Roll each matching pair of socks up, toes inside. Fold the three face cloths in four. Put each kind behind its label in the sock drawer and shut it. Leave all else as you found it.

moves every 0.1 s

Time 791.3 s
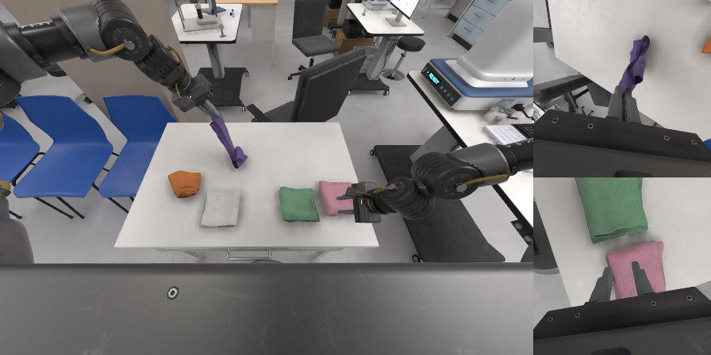C558 R565641313469590531499467594034e641544302 L461600376541589521411544490004e389533317

L530471500502501495500
L531472501502500495500
L532474501502500495500
L532475501501500495500
L533474501501500495500e516488505
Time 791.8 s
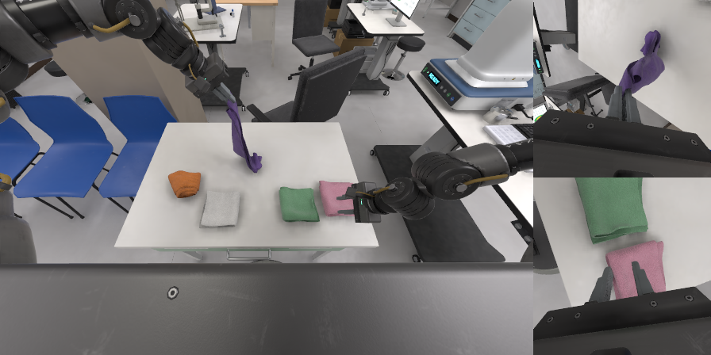C558 R565641313469590531499467594034e641544302 L477587377548584523415551491004e396528320

L533474501502500495500
L534473501502500495500
L533474500502500495500
L525479500
L513489500501500498500
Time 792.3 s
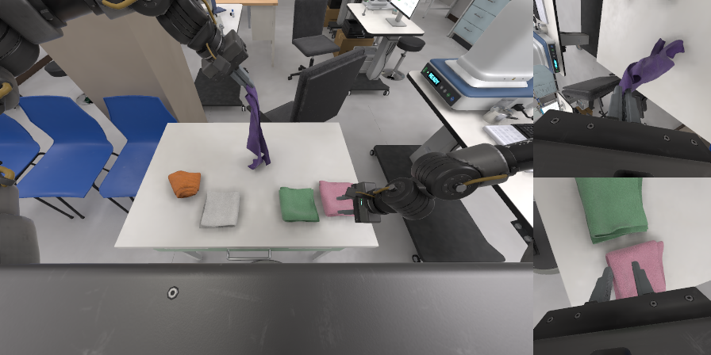C558 R565642313469590531499467594034e640544302 L492575377554580525418557493003e404523322

hold
hold
hold
hold
hold
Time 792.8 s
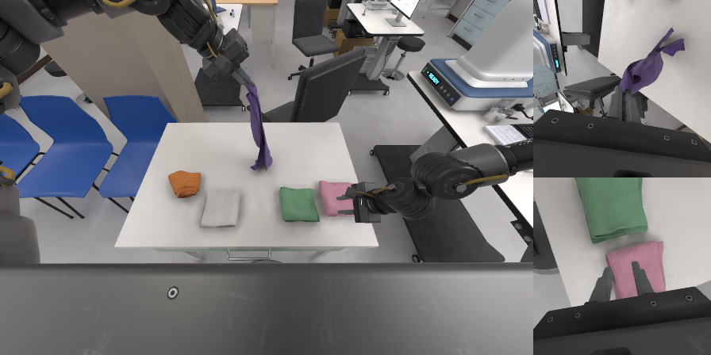C558 R565642313469590531499467594034e641544302 L492575377554580525419558493003e405523322

hold
hold
hold
hold
hold
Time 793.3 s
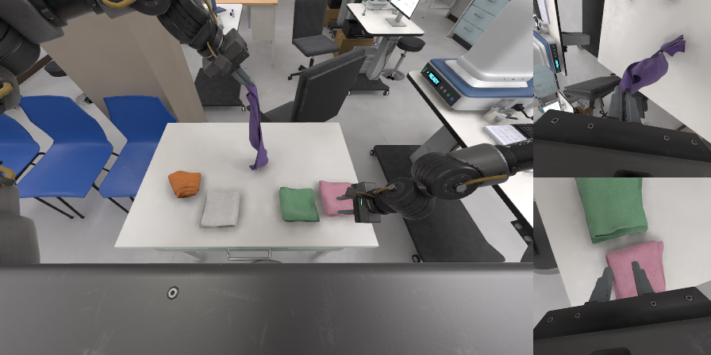C558 R565642313469590531499467594034e641544302 L492575377554580525419558493003e405523322

hold
hold
hold
hold
hold
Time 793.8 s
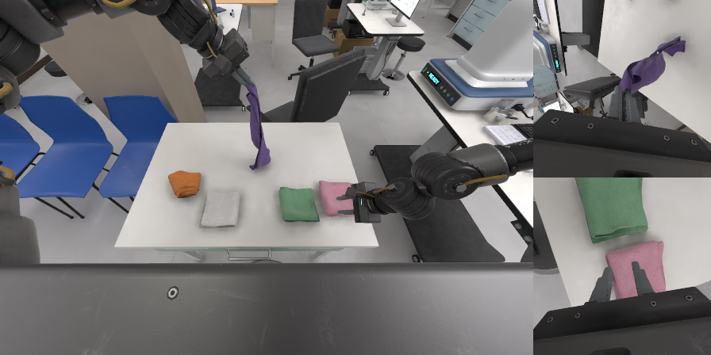C558 R565642313469590531499467594034e641544302 L492575377554580525419558493003e404523322

hold
hold
hold
hold
hold
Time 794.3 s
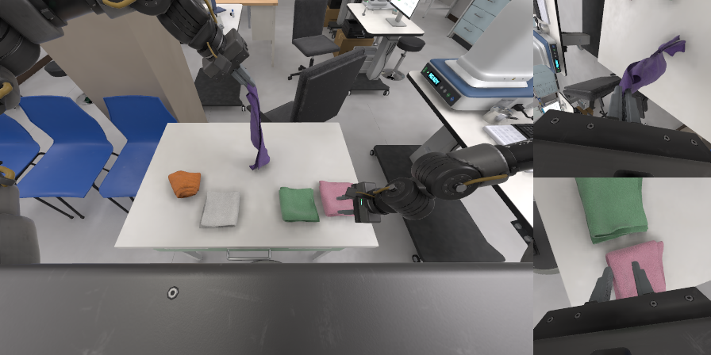C558 R565642313469590531499467594034e641544302 L492575377554580525419558493003e404523322

hold
hold
hold
hold
hold
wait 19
